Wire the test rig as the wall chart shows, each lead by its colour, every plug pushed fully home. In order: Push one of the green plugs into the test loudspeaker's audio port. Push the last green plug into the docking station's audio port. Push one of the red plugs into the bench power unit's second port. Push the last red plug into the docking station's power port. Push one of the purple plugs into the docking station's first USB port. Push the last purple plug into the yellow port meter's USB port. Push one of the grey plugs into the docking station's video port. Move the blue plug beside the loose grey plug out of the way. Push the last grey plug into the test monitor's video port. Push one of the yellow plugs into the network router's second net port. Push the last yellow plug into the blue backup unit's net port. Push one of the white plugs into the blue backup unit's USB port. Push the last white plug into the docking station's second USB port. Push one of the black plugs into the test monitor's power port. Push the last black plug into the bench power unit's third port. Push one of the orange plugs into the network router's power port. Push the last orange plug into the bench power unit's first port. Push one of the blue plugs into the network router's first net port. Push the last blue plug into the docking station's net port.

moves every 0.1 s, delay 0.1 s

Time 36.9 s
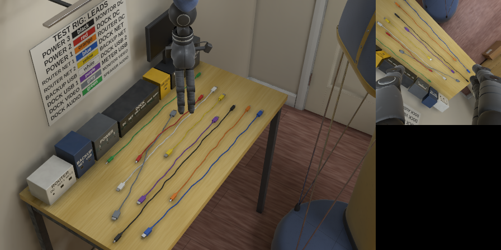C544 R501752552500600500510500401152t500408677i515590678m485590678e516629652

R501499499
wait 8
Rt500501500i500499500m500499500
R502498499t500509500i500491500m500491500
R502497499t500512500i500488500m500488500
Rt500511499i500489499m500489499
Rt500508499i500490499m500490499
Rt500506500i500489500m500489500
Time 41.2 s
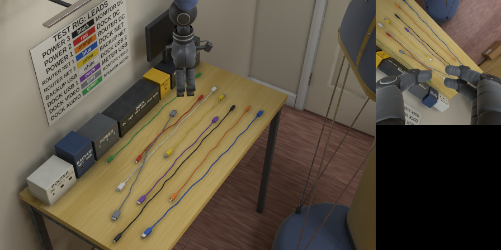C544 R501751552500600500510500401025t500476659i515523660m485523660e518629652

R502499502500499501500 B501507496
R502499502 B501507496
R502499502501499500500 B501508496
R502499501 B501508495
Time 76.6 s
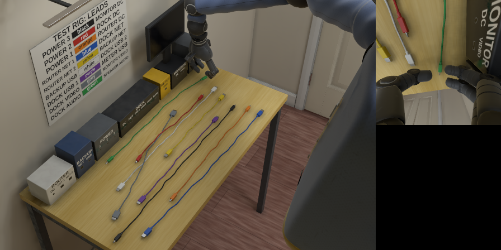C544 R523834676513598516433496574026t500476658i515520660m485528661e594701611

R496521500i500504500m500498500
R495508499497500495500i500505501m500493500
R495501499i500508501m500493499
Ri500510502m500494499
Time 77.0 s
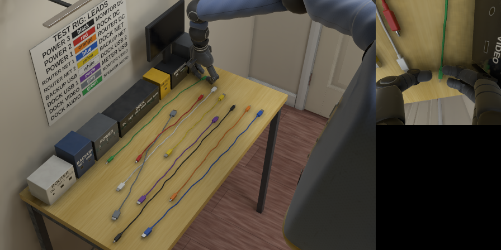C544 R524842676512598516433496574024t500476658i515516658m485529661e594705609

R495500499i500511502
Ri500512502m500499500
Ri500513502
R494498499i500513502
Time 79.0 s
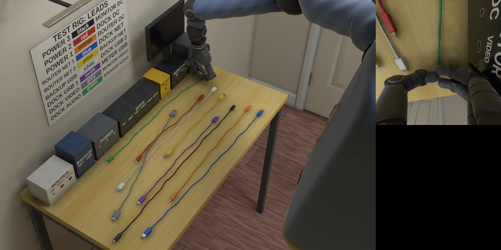C544 R523841677513598514434498575000t500491656i515503657m485510658e589705608

R496493497t500499501i500503502m500501501
R496489497t500500501
R496484497i500502501m500500501
R496481498i500503501
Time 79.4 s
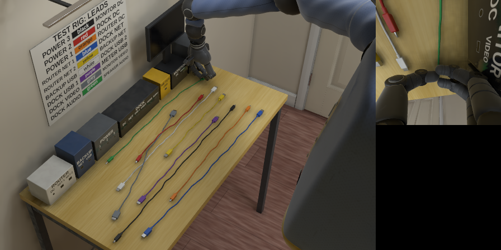C544 R523840677515598513434500575000t500490658i515503658m485509659e588705608

R496481498
R496487498i500502501m500499500
Rt500502500
hold
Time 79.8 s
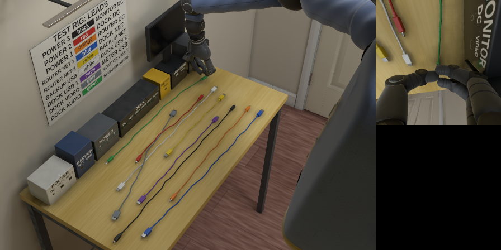C544 R522834677516598513434500575000t500490658i515503659m485509659e589702609

Rt500502499
Rt500502499i500503500m500499500
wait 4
R497492499t500501499i500504500m500501500
R497487499t500496500i500509501m500506501
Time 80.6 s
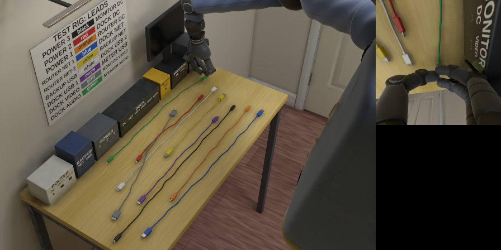C544 R522834677515598513434500575000t500491659i515503659m485507659e590702609

R498484499t500488501i500511500m500512501e491493498
R500486499t500485502i500516501m500514501
Rt500489500i500514500m500514500
Ri500517501m500514500
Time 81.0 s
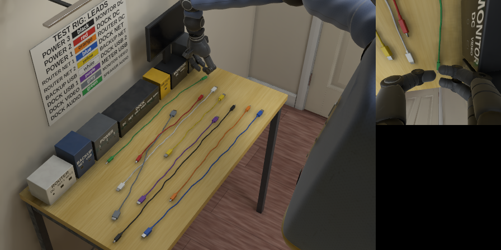C544 R522830676516598514433500575009t500481659i515511659m485513659e591698610

Ri500516501m500514501
Ri500515502m500513502
R496493504i500513502m500513502
Rm500513502
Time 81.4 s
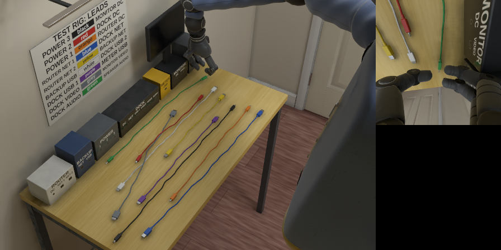C544 R523830676516598515433500574023t500475659i515523659m485519659e592698611

R497493503m500513502
R498494502i500505501m500514502
R498494502498502500500
R497494503i500502501m500513501
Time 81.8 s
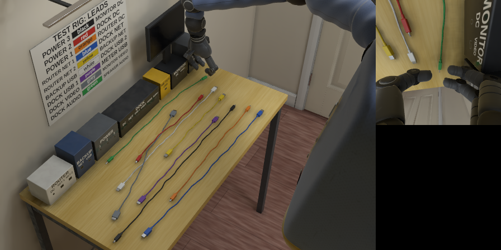C544 R523830675516598515433500574027t500475659i515528660m485522660e593698611

Ri500500501
Ri500498500
Ri500497500
Ri500496499
Ri500496499
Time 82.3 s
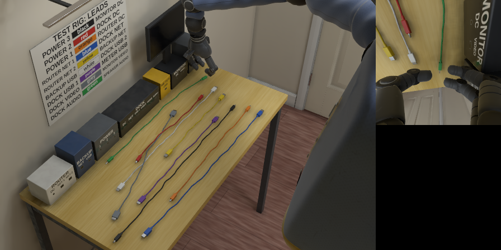C544 R523830675515598514434500575028t500475659i515528661m485523660e593698611

Ri500496499
R497494504i500496499
hold
Ri500497500
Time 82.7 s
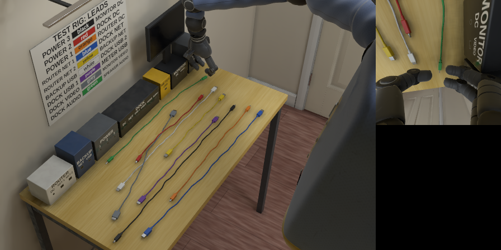C544 R523830675515598514434499575025t500475659i515524660m485523660e593698611

hold
Ri500499500
R497497503m500513501
R497510503498500499500i500501500
R498524503498499498500
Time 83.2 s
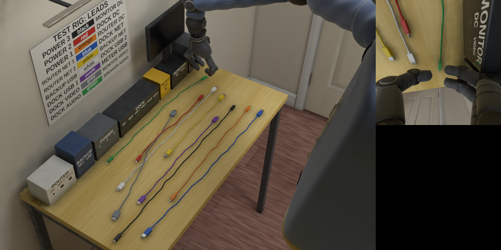C544 R523831675514598515434498575025t500475659i515521660m485524660e594698611

R498527504
R496522503i500503501m500507501
R489519493i500508501m500497500
R494507500496499496500i500508501m500496500
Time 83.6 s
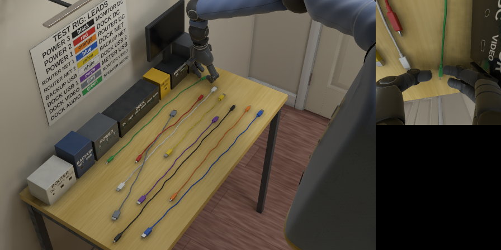C544 R524841676512598516434496575027t500475659i515517659m485531661e593704609

Ri500510502m500495500
Ri500514502m500495499
Ri500514502m500496499
R493497500i500515502m500497499
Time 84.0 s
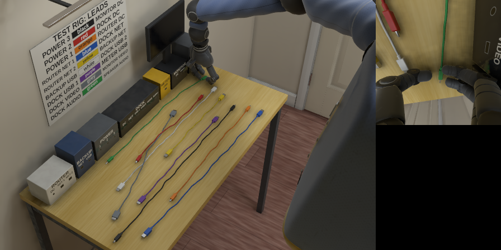C544 R524842676512598515433497574023t500475659i515517659m485526660e592705609

Ri500516502
Ri500517502
R492495501i500518502
R492493501i500518502
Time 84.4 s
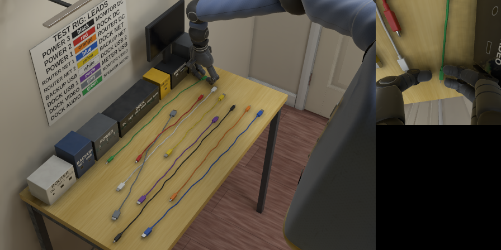C544 R524842676513598514433498574023t500475659i515519659m485524660e592706609

R491492502i500518502
R489492503t500503500i500509502m500497500
R488493503t500503499i500502500m500499499
R488493503t500505498i500499499m500497499
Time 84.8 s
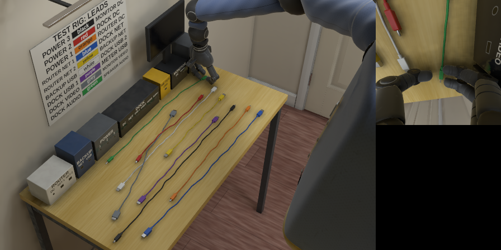C544 R524842676513598514433498574020t500477659i515516659m485522660e591705608

Rt500507497i500499499m500495498
R491496501t500507498i500502501m500494499
Rt500506498i500503501m500496499
Rt500505499i500504502m500496500
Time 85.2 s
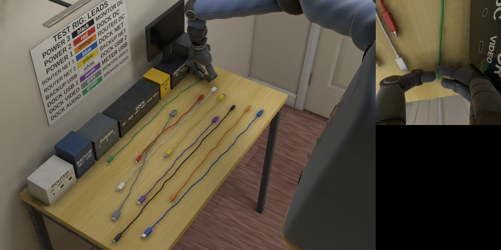C544 R523841677513598514433498575004t500484656i515505656m485516658e590705608

Rt500504500i500504502m500496500
Rt500504500i500504502m500496500
Rt500504500i500503502m500496500
R495498498t500504500i500502502m500496500
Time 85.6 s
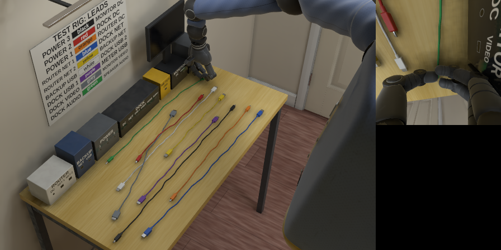C544 R523841678513598514434498575000t500489656i515502656m485511658e589705608

R495496498t500501501i500504503m500499501
R495493498t500500501i500505503m500501501
R495488498i500504502m500501501
R495483498t500501500i500504502m500500501
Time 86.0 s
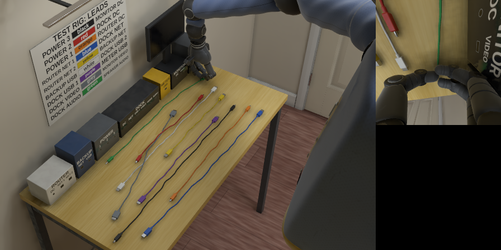C544 R522840678514598513434500575000t500489658i515502658m485510659e588705608

R495480498
R495481498t500502500
R495487498i500504501m500499500
hold
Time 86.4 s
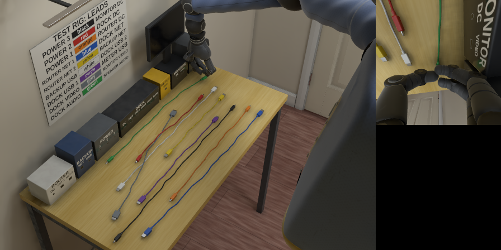C544 R522834678515598513434500575000t500489658i515501658m485510659e589702609

R496495498t500502499
hold
R496495498
R496491498t500498500i500508502m500503501
R496486498t500491501i500512501m500509501
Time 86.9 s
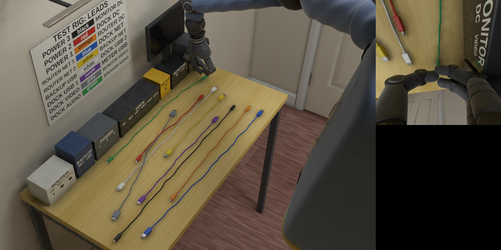C544 R522834678515598513434501575000t500489658i515502658m485509659e589701609

R496484499t500487501i500517502m500513501
R498486501t500489501i500515501m500513501e487495497
R498489502t500494500i500516501m500515501
Ri500518501m500515501
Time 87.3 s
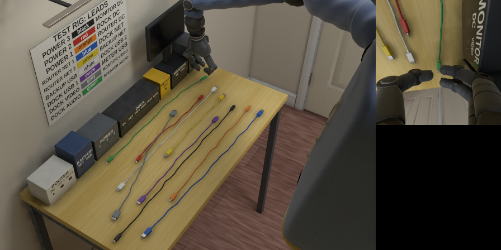C544 R522830676515598514433500574014t500477659i515513659m485514659e591699610

R496493504t500499499i500517501m500516501
Ri500515502m500516502
Ri500511501m500517502
R496493505i500508501m500518502
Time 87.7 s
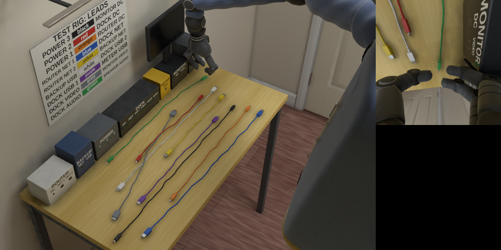C544 R523830676515598514432500574023t500476658i515526659m485518658e592698611

R497493504m500518502
R497493503i500505501m500518502
R497494503i500503501
Ri500500501
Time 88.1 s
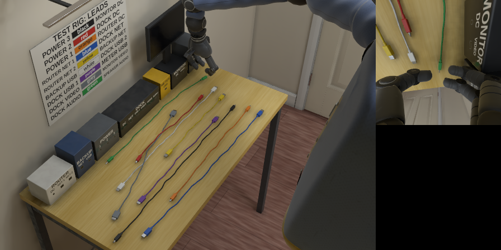C544 R523830675515598514432500574028t500475658i515530660m485522659e593698611

R496493504499501499500i500498501m500516501
Ri500497500
Ri500495500
Ri500495500m500516502
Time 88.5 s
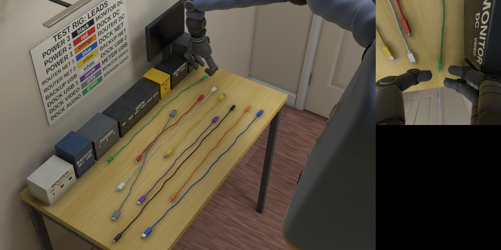C544 R523830675515598515433499574028t500475658i515529661m485523660e594698611

Ri500495500
Ri500496499
Ri500497499
Ri500497499
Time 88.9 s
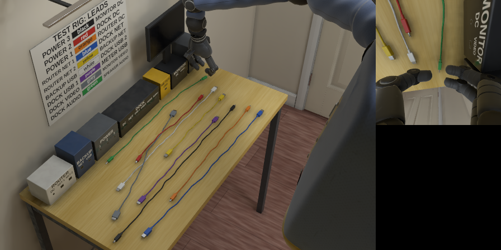C544 R523830676515598515433499574026t500475658i515523660m485524661e594698611

hold
Ri500499500m500514500
hold
R496497503i500501500
R496510503497500498500
R496524503
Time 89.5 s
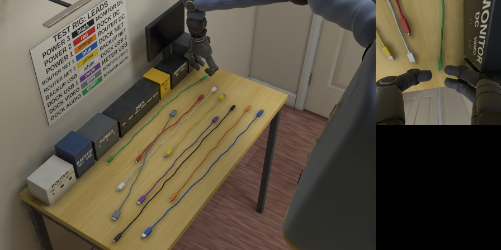C544 R523830676514598516433498575025t500476658i515521660m485525660e594698611

R496527503i500502500m500511500
R496522503m500508500
R487518491i500509502m500502500
R493507500i500508501m500501500
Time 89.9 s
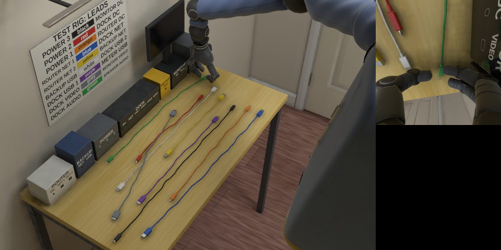C544 R524840677512598516434496575026t500475658i515517659m485531660e593704609

Ri500512502m500500501
Ri500512502m500498500
Ri500515503m500497500
R489498496i500516503m500495500
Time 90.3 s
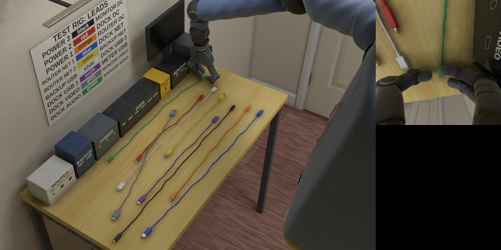C544 R524842676512598515434497575025t500475658i515516659m485530661e593705609

Ri500516502m500495500
R492495500i500517502m500495500
R492493500i500518501
R491493501i500519501
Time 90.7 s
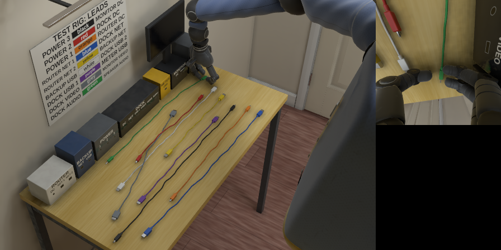C544 R524842676513598514434498575023t500475658i515518660m485524661e591706608

R489493502t500503500i500510501m500497499
R488493504t500502499i500503501m500498499
R487494504t500504498i500498500m500496498
R489495503t500506498i500499500m500495498
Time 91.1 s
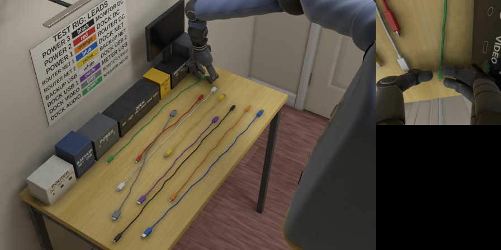C544 R524841677513598514433498575016t500478658i515511658m485522660e590705608

Rt500507498i500502501m500494499
Rt500506498i500503501m500496499
Rt500505499i500503502m500497500
Rt500505500i500504503m500497500
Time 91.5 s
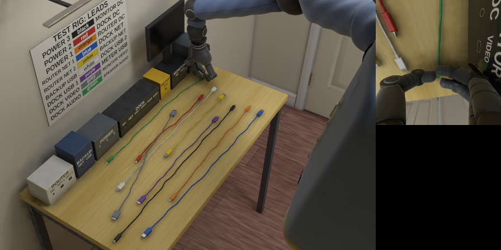C544 R523841678513598514434498575001t500485656i515503655m485514658e589705608

Rt500505500i500504503m500497500
Rt500505500i500503502m500497500
Rt500503500i500503502
R495497498t500500501i500505503m500500502
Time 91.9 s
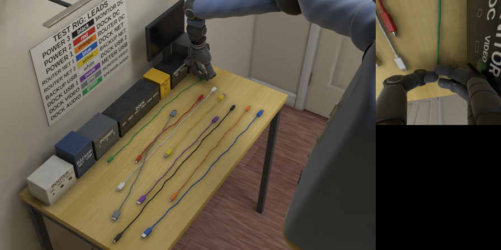C544 R522840678513598514434498575000t500489657i515501657m485510658e589705608

R495493498t500500501i500504503m500500502
R495488498i500504502
R495483498t500502500m500499500
R495480497m500499500
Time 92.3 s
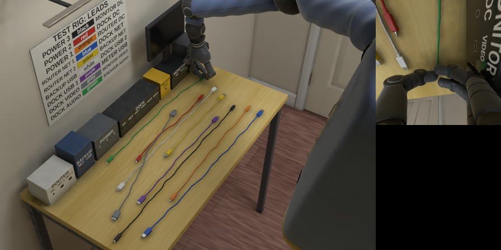C544 R522839678515598513434500575000t500488658i515500658m485510660e587705608

R495481498m500499500
R495487498m500499500
Rt500503499m500499500
hold
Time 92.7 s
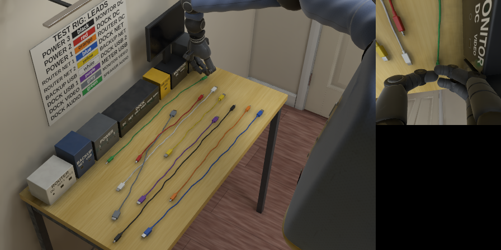C544 R522834678515598512434501575000t500489658i515501658m485509659e589702609

R495496498
R495495498t500502499
R495491498t500498500i500509502m500503501
R495486498t500490501i500516502m500510501
R496485498t500486501i500521502m500514501e484494498
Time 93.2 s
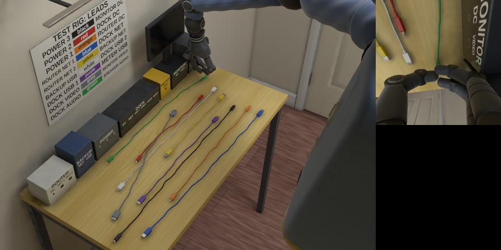C544 R522832677515598513434501575000t500488659i515502658m485509660e589701609

R497486501i500519501m500513500e484495497
R497487503t500495500i500516501m500515501
R497491504t500499499i500514501m500517502
Ri500511501m500519502
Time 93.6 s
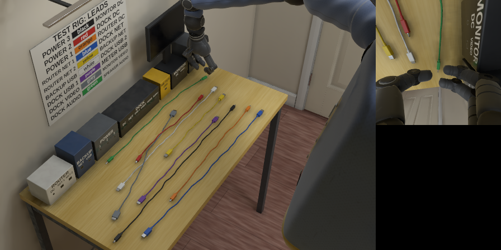C544 R522829676516598514433501574018t500476659i515520659m485513658e591698611

Ri500509501m500520503
Ri500508501m500520502
Rm500521502
R495493504i500505501m500521502
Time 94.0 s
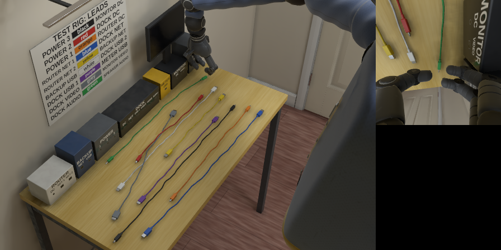C544 R523830676516598514432500574023t500476658i515526660m485517658e592698611

R496493503m500521502
R496493503i500502500m500521502
R496493503i500500501m500520502
Ri500498500m500520502
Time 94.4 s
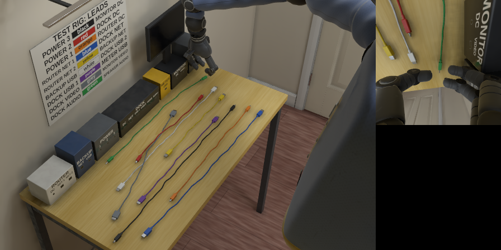C544 R523830675515598514433500574027t500476658i515529660m485522659e593698611

Ri500497500
R495493504i500496499
Ri500495499
Ri500495499
Ri500496500
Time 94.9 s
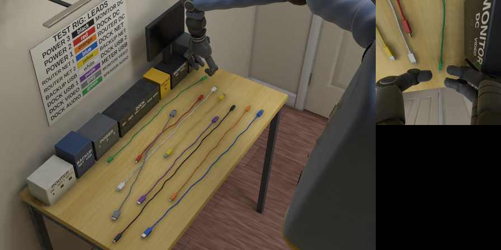C544 R523830675515598514433500574026t500476658i515525660m485524660e593698611

Ri500497500
hold
hold
R495509504m500516500
R495523504
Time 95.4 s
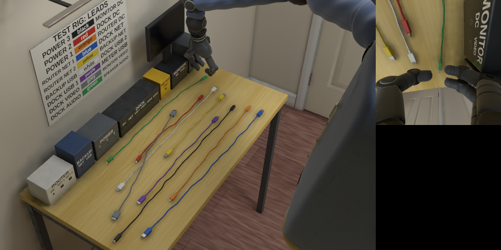C544 R523830675515598514433499575025t500476659i515522660m485524660e593698611

R495527504i500501500
R493523502i500505501m500510501
R484518488i500508501m500504500
R491506499i500508501m500503500
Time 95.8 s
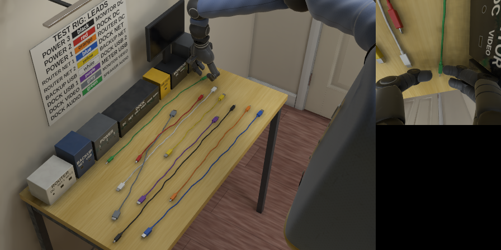C544 R524839677512598516435496575026t500476659i515517659m485532661e593704609

Ri500511502m500500501
Ri500513502m500499500
Ri500514502m500497500
Ri500516502m500496499
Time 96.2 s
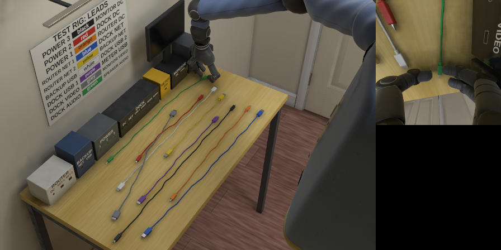C544 R525841678512598516435496576026t500476658i515516659m485532661e593705609

Ri500517502m500494499
R488496497i500518502m500494499
R488494497i500520502m500495499
R488494499498497495500i500520502
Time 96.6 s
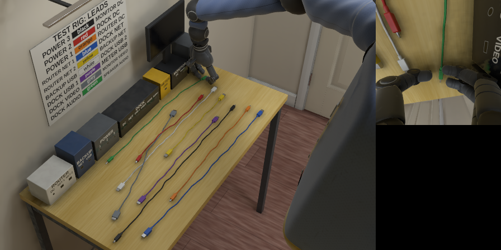C544 R524842676512598514434497575023t500476659i515517659m485527660e592705609

R487494500t500502500i500511502m500496500
R486494501i500504501m500499500
R485494501t500504498i500499500m500498499
Rt500506498i500499500m500496499
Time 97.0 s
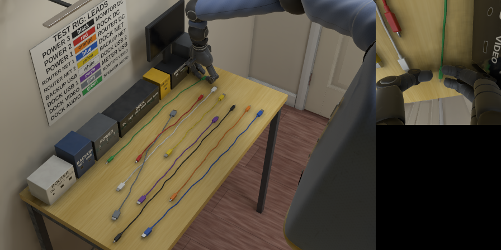C544 R524841676513598514434498575018t500477659i515513658m485523660e591705608

R488497499t500507497i500501500m500495498
Rt500506498i500502501m500496499
Rt500506499i500503502m500497500
Ri500503502m500498500
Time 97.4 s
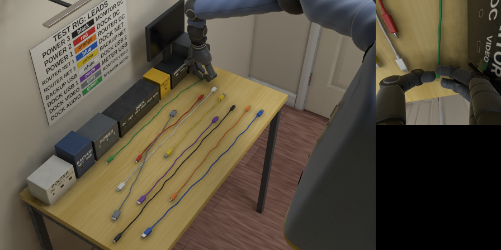C544 R523840677512598514435497576003t500484656i515503655m485515658e590705608

Rt500505500i500503502m500498500
Rt500505499i500502502m500497500
Ri500502502m500497500
R492497495t500501501i500504503m500500502
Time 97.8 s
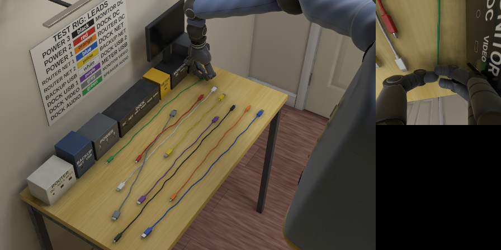C544 R522840678512598514435498576000t500489656i515501656m485511657e589705608

R492494495
R492489495t500501501
R492484495m500500501
R493480497t500502500
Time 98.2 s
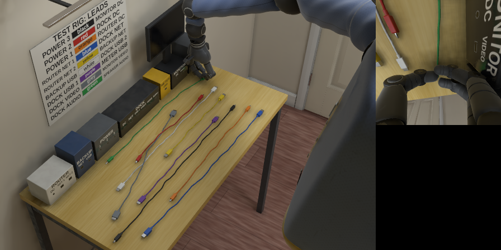C544 R522839677514598512434500575000t500488658i515500658m485511659e588704608

R493480499t500503499m500499500
R494486500
hold
Rt500502499i500506501
